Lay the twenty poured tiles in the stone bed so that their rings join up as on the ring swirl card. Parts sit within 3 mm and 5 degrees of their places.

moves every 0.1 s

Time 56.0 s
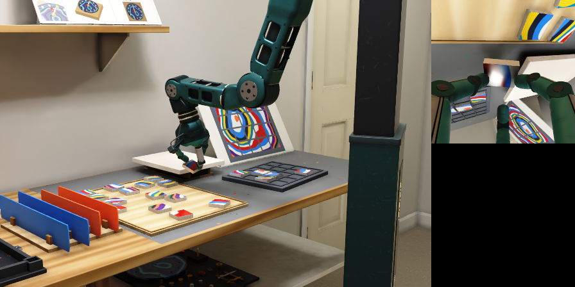C511 R489590675507581558465448578046t500469653i523513652m468518652e532532616

R535490515506541511500
R537493514504542510500
R539496514502542509500
R541498514501542508500
R541500514500542508500
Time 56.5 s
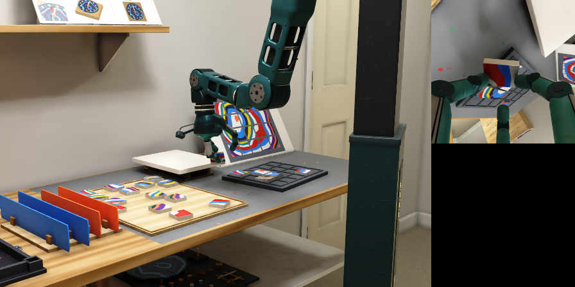C511 R507586682531581549529442576046t500469653i523513652m468518652e538533618

R541500514499542508500
R540500514498542508500
R540500514498542508500
R539501514498542508500
R540501513497542509500
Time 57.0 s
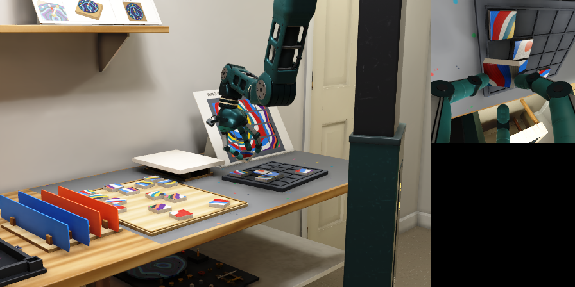C511 R530587689544589512585454527046t500469653i523513652m468518652e544532626

R540502513497542510500
R540503512497541510500
R540505511497541510500
R539507510497541511500
R538510509497541511500
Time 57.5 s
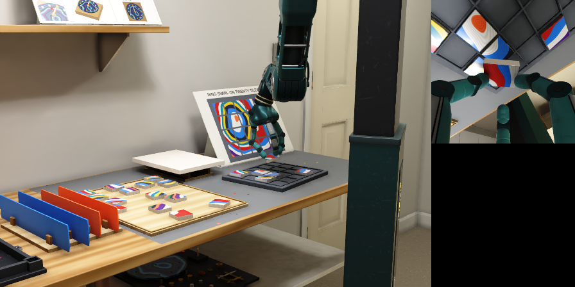C511 R550590694522595478587471460046t500469653i523513652m468518652e554530634

R537512508498540511500
R534515506498539511500
R530517505499537511500
R523515503499530509500
R515511502500520506500
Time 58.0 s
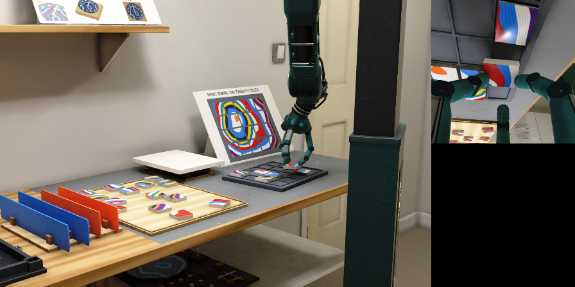C511 R566597697484594471548482414046t500469653i523513652m468518652e565528636

R507505501500510502500
R502502500
hold
hold
R501504499502497502500
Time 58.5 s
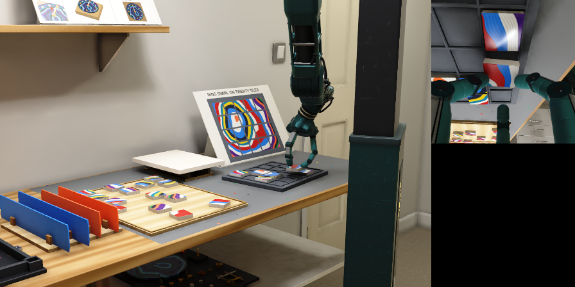C511 R567599698480594473540483410046t500469653i523513652m468518652e566527636

R502509498503495505500
R502511498
R501511499
R500509500
R500506500
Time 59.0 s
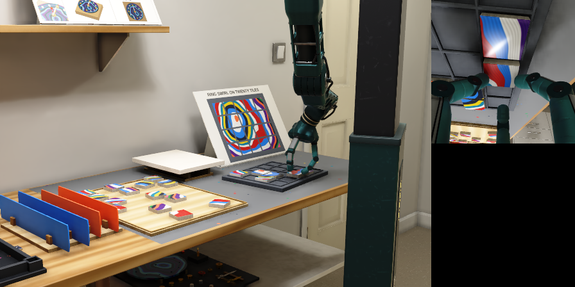C511 R568604697476594474545487411046t500469653i523513652m468518652e568527638

hold
hold
R500500500
hold
Rt500503500i501500500
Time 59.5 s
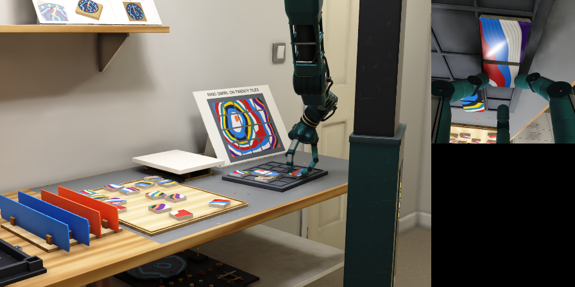C511 R568605697477594474545487411046t500469653i523513652m468518652e568526638

Rt500501500
Rt500499500
Rt500498500i501500500m499501500
R500499500t500497500i502501500m498501500
R500494500t500496500i503502500m497502500
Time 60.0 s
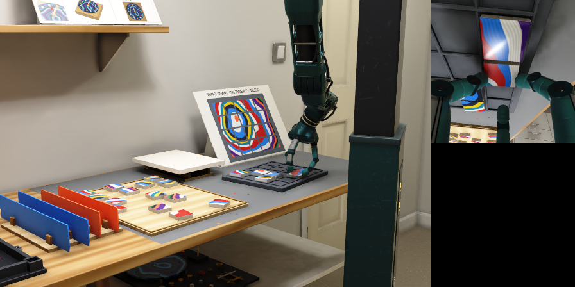C511 R568604697477594474545487411048t500468653i524514652m468519652e568526638

R498487498499498500500t500495500i505503500m496502500
R486480488497489500500i506504500m498501500
R471475476494478499500m501500500
R459476465493469498500m502499500
R453481458493465497500m503498500
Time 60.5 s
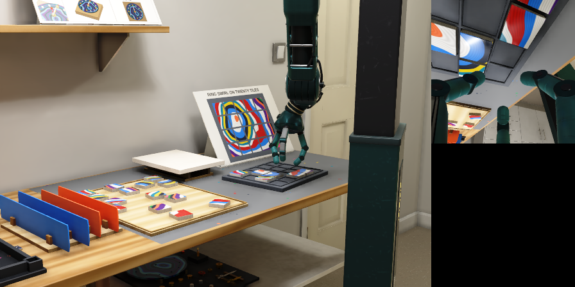C511 R556593686490592462571480432058t500463653i531518652m466520652e562530633

R450490453494465497500
R451496450495465498500
R452499447496465499500
R454500446497466500500
R455500445499466502500
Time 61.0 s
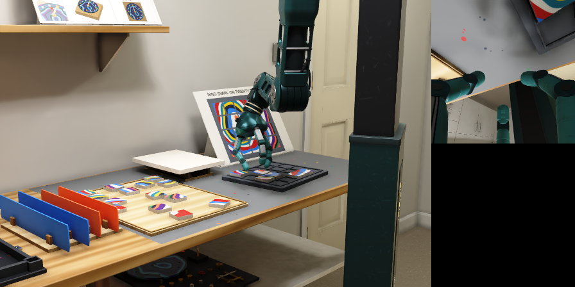C511 R532591660519590460596474487057t500463653i531518652m468519652e551535618

R456500444500465503500
R459503445501465505500
R463507446501466506500
R467513449501468506500
R472518454501471506500
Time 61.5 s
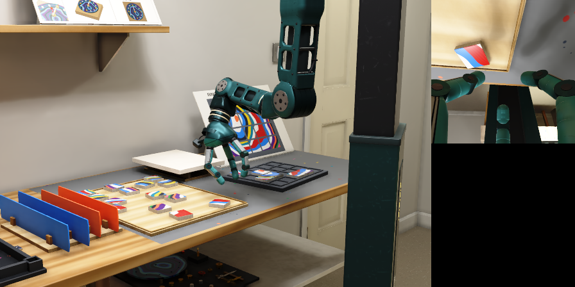C511 R514595633532592479588480544057t500463653i531518652m468519652e552537602

R479519466501478505500
R486516477501486504500
R493509488500493503500
hold
hold
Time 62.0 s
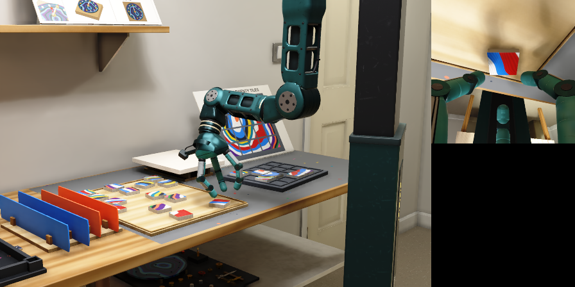C511 R509600625531594486579483559057t500463653i531518652m468519652e554537599

hold
R499505501
R498510501500501500500
R499512501
R500511500
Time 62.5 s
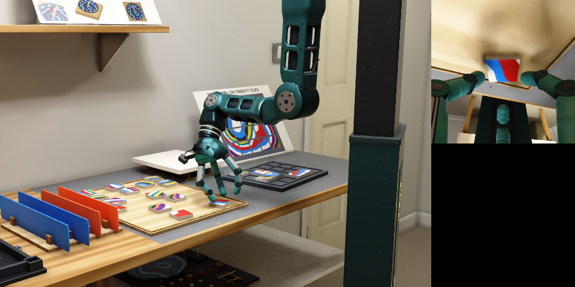C511 R508604625531594485579483558057t500463653i531518652m468519652e554537600

R500509500
R500506500500500500500
R500503500
hold
hold
Rt500510499i492496500
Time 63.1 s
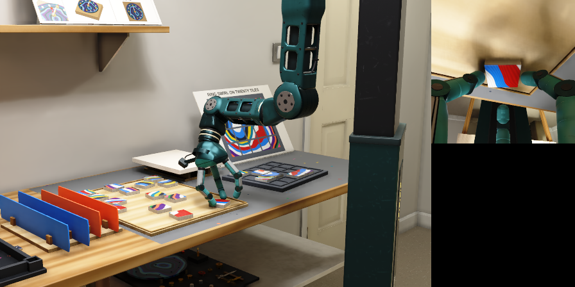C511 R508606625531594485579483558057t500463653i531518652m468519652e553537600

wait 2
Rt500506500i494497500
Rt500505500i493496499
Rt500505500i491495498
Rt500505499i489494497
Rt500505498i487493495
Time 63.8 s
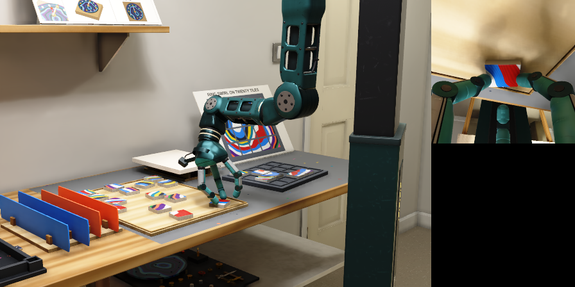C511 R508606625530594485579483558046t500473653i526515654m468519652e553537600

Rt500506497i486492493
hold
hold
hold
R500493500500499500500
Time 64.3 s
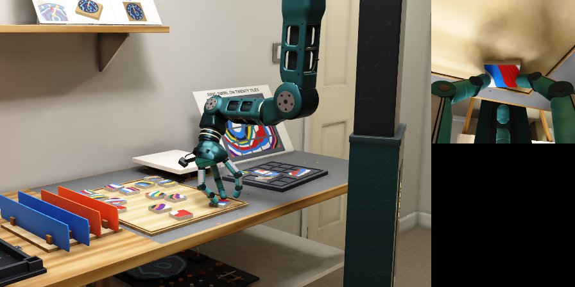C511 R508606625531594485579483558046t500471653i525514653m468519652e553537600

R501485504502497500500
R505476517509487503500
R510471532516475505500
R514469545521467506500
R516472552524464504500
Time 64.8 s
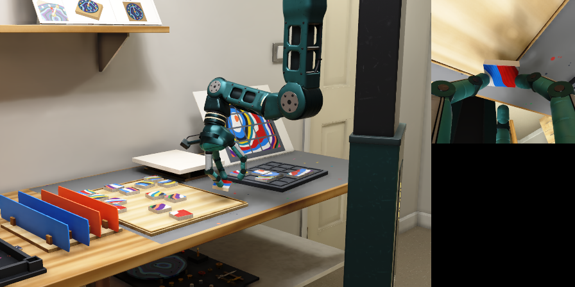C511 R512594638524596513560475576046t500470653i524514652m468519652e556537598

R516479555523463502500
R515485555520464499500
R516490554517465496500
R516494552515466494500
R516497551512466492500
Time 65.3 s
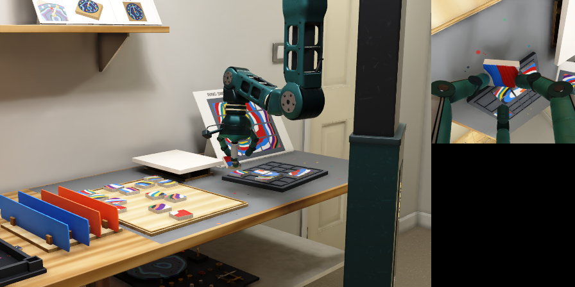C511 R519586667502585553506447585046t500470653i524514652m468519652e556537597

R516497550510466491500
R517496550507465489500
R517495550506464488500
R518493551504464487500
R519491552502463486500
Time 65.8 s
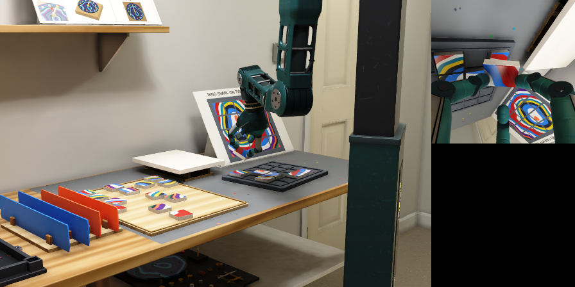C511 R527583693480580557447442562046t500470653i524514652m468519652e551536609

R520489553501462484500
R521488554500460484500
R521487554499459483500
R522486554499458483500
R521485553499458483500
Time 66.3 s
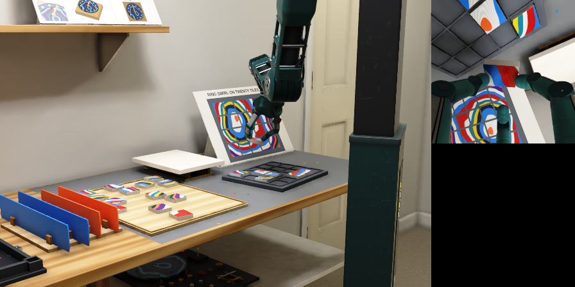C511 R537577719468587536407463506046t500470653i524514652m468519652e549529635

R520486549500460483500
R515488538500469486500
R510491526500479490500
R505495513501489495500
R502498504
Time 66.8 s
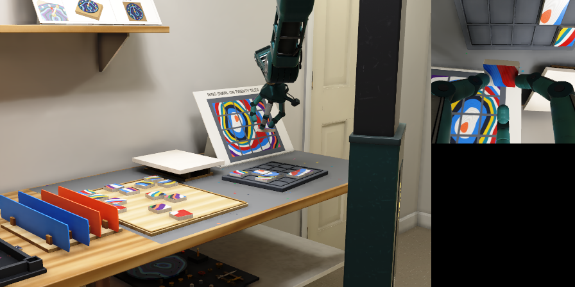C511 R544573736473594520410482461046t500470653i524514652m468519652e550519652

hold
hold
hold
R500504501e500504500
R500511500e500511501
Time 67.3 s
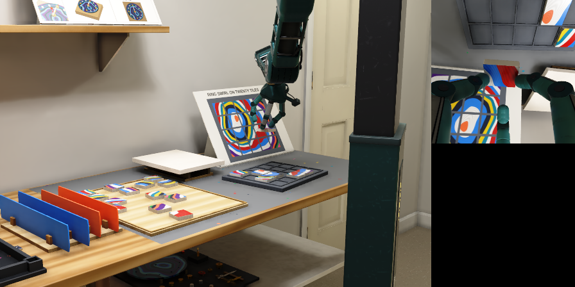C511 R544573736473594521410483460046t500470653i524514652m468519652e550520651

R500519500e500518500
R500525500e500521500
R500526500e500522500
R500523500e500522500
R500522500e500522500
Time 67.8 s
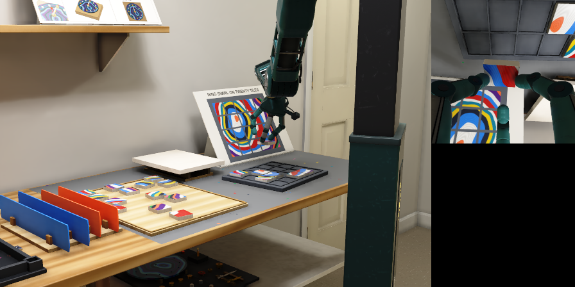C511 R544585736473594521410483460046t500470653i524514652m468519652e550530651

R500522500e500522500
R500521500e500522500
R500521500e500522500
R499520500e500521500
R500516500e500521500
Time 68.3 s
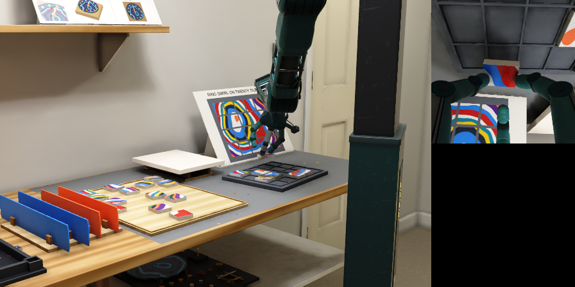C511 R544597736473594521410483460046t500470653i524514652m468519652e550541652

R500508500e500515500
hold
hold
hold
R500501499
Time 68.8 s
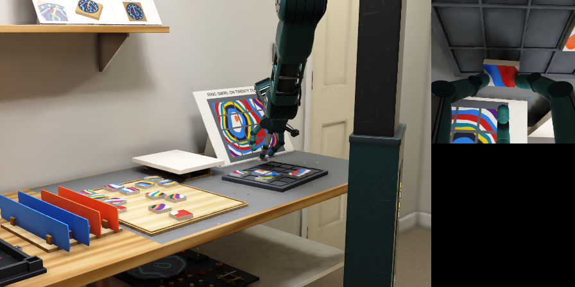C511 R544599736473594521410483460046t500470653i524514652m468519652e550545652

hold
R499504498502499500500
R499508496505497499500
R499511495505498499500
R500511497503499500500
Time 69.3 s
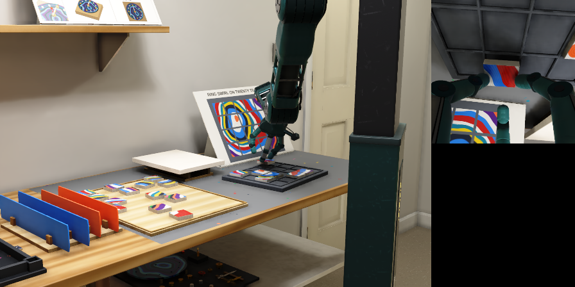C511 R544601735473593525411486457046t500470653i524514652m468519652e550548648

R500509500
R500507501
R500504501
hold
hold
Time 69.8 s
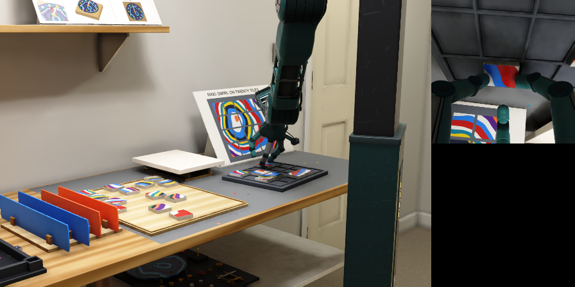C511 R544604735473593526411486457046t500470653i524514652m468519652e550548647

hold
Rt500502499i500500501
Rt500501500i500500501
Rt500499500i501500500m499500500
R500499499t500498500i501501499m498501500
R500493499t500497500i502501499m497501500
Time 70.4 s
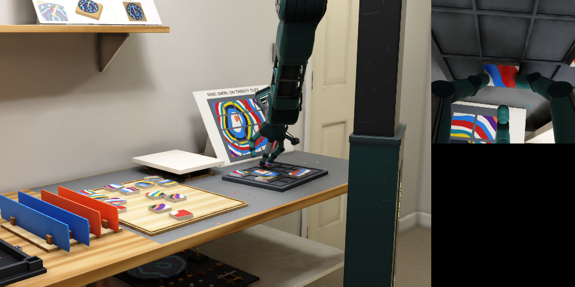C511 R544604735473593525411486457048t500469653i524514652m467519652e550548647

R496486499500499500500t500496500i504502500m497502500
R482480494498494500500t500495499i507504500m497502500
R465477486496488500500m499501500
R452476480494483500500i504502500m501499500
R444478475494480501500m503498500
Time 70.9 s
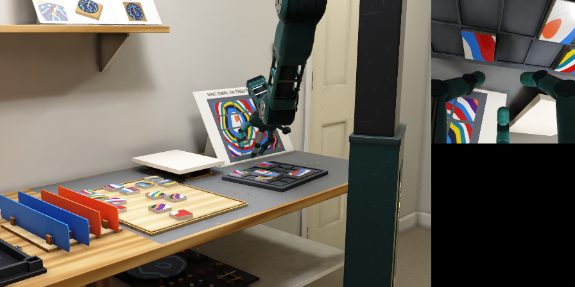C511 R532595730470594517418483445059t500463652i531518652m465520652e546549646

R441483473495478502500m504498500
R441488472495477503500
R441492471495477504500
R440495470495477505500
R441498469496478506500
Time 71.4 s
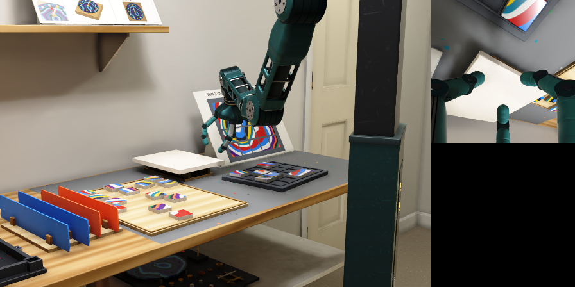C511 R501588714463593495447474419056t500463652i531518652m468518652e536548644

R441499469496478507500
R441499469496478507500
R440499469497479506500
R441500469499480506500
R441501468499480507500
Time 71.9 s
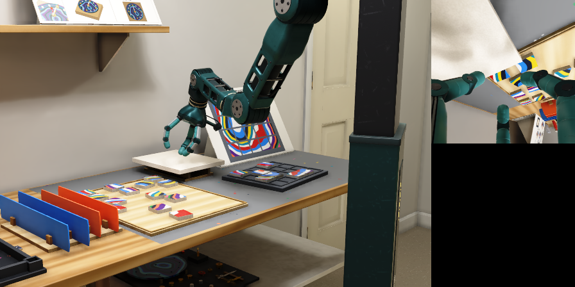C511 R473588698460588476481466408056t500463652i531518652m468518652e526546641

R441502467500480507500
R443504465501481507500
R444508464501482507500
R445512463501483508500
R448517464502485508500
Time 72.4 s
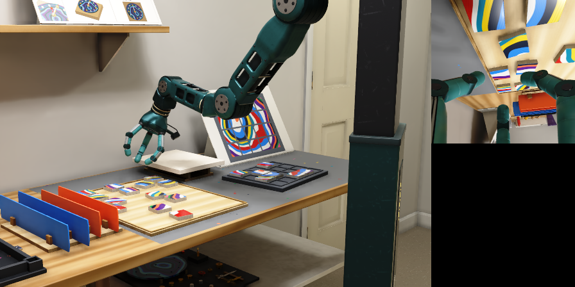C511 R440591678461583461521467408056t500463652i531518652m468518652e514542638

R454521466502487507500
R466520473501491505500
R479516482501495503500
R491509492
hold
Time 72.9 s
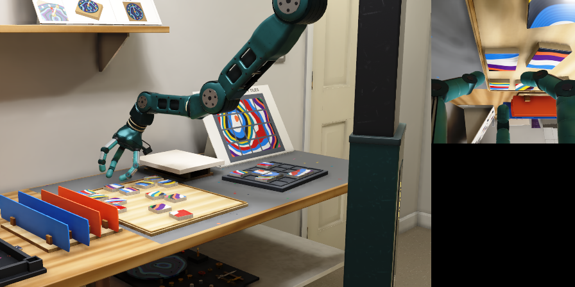C511 R424600665461581456537470412056t500463652i531518652m468518652e506538635

hold
hold
hold
hold
R500505500
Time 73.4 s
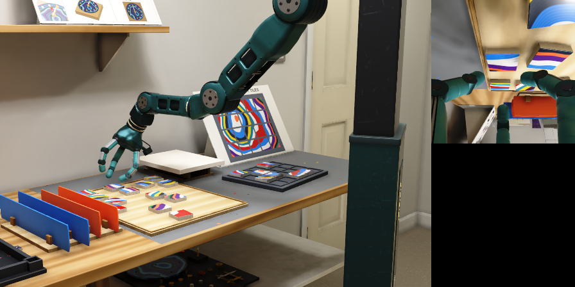C511 R424600665460581457537471412056t500463652i531518652m468518652e506539635

R500509501
R499511501500499500500
R499510501
R500509500
R500506500
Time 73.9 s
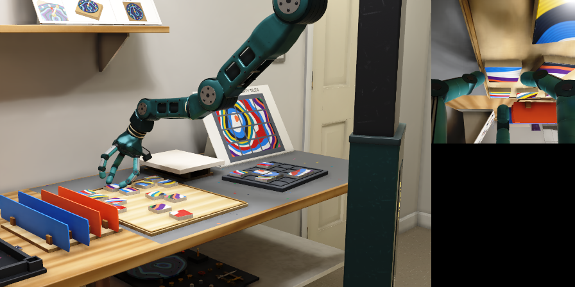C511 R424605665461581456537470412056t500463652i531518652m468518652e505537637

R500503500
hold
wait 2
Rt500510500i493496500
hold
hold
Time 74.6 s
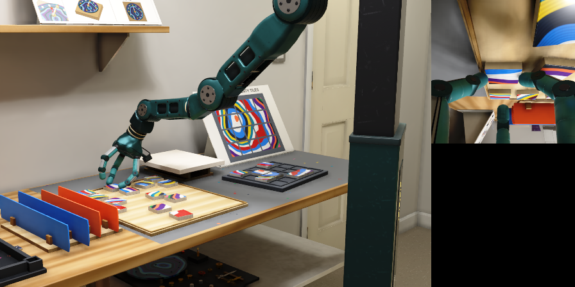C511 R424605665461581456537471412049t500470652i527516652m468518652e504536637

Rt500505500i493496500
Rt500504500i491495500
Ri489494500
Rt500505500i487493498
Rt500506499i487492496
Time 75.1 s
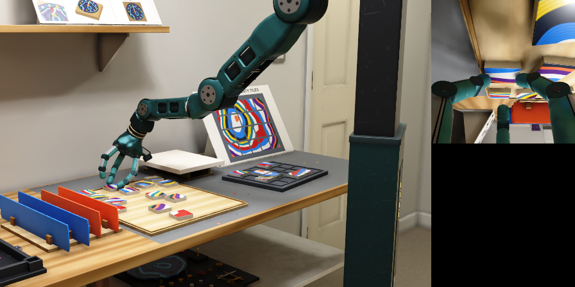C511 R424605665461581456537471412046t500471654i524514655m468518652e504536637

Rt500507498i487493494
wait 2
R499496499
R501489501499502499500
R510478513494509497500
R523471527489518493500
